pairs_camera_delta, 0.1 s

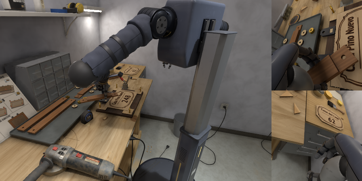R 293 -222 1420, -4 89 45, -79 -30 53, 18, tips 15 24 125, 15 69 126, 6 44 74, -9 40 66, -21 39 60. L -203 29 999, -4 89 45, 32 44 -84, 38, tips 15 -20 124, 23 -74 125, 6 -73 125, -10 -43 56, -22 -42 51. Base. Camera 586, 4 -89 -45

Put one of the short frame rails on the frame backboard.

R: position x=+0 y=+0 z=+0 grip=+1 thumb thumb_x=+0 thumb_y=+0 thumb_z=+0 index index_x=+0 index_y=-1 index_z=+0 middle middle_x=+0 middle_y=+0 middle_z=+0 little little_x=+0 little_y=+0 little_z=-1 | L: position x=+18 y=+10 z=-12 rotation rx=-0.3 ry=+7.6 rz=+3.8 grip=-14 thumb thumb_x=+2 thumb_y=-27 thumb_z=-8 index index_x=-1 index_y=+15 index_z=-4 middle middle_x=+0 middle_y=+14 middle_z=-4 ring ring_x=+0 ring_y=+0 ring_z=+0 little little_x=+0 little_y=+0 little_z=+0 | base forward=+0 left=+0 turn_left=+0.0
